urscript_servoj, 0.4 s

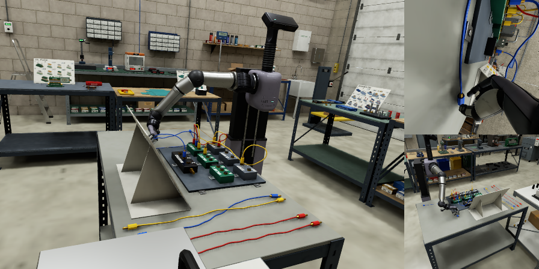R joints 118 72 -52 68 -74 68 -19, 220 -691 23, 35 -66 -67, 89 46 0, 11, tips 13 23 104, 13 56 105, 5 37 62, -8 34 56. Torso joints 828. Base. Camera 1552 -763 503, -92 25 -29, 24 97 8
servoj([2.0635, 1.2598, -0.9020, 1.1781, -1.2954, 1.1916, -0.3311])
rq_move(220)
set_thumb([0.013, 0.023, 0.104])
set_index([0.013, 0.056, 0.105])
set_middle([0.005, 0.037, 0.062])
set_ring([-0.008, 0.034, 0.056])
set_torso([0.828])
set_base([0.000, 0.000, 0.0000])

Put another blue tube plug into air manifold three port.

servoj([2.0388, 1.3096, -0.8229, 1.1359, -1.3403, 1.1538, -0.3421])
rq_move(219)
set_thumb([0.013, 0.022, 0.104])
set_index([0.013, 0.055, 0.105])
set_middle([0.005, 0.036, 0.061])
set_base([0.000, 0.000, 0.0001])
